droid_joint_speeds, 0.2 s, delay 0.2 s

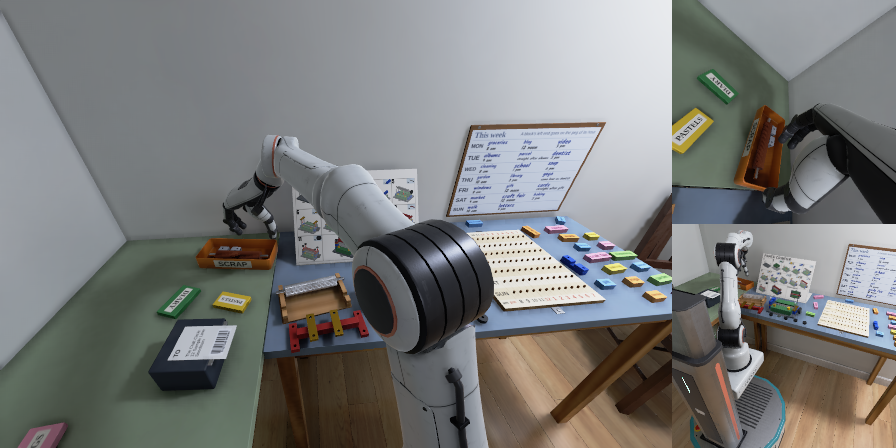R joints -22 17 78 8 56 -75, 678 316 151, 26 -8 -96, 39 92 3, 84, tips 21 13 177, 34 119 178, 9 119 178, -14 57 93, -30 56 84. Torso joints 290. Base. Camera 30 148 577, 84 -9 -54, -11 -99 0

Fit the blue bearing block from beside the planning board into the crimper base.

[0.29, -0.43, 0.51, 0.06, -0.05, -0.02, 0.38, 0.000, 0.000, 0.000, 0.000, 0.000, 0.000, 0.000, 0.000, 0.000, 0.000, 0.000, 0.000, 0.000, 0.000, 0.000, 0.000, 0.000, 0.000, 0.00]
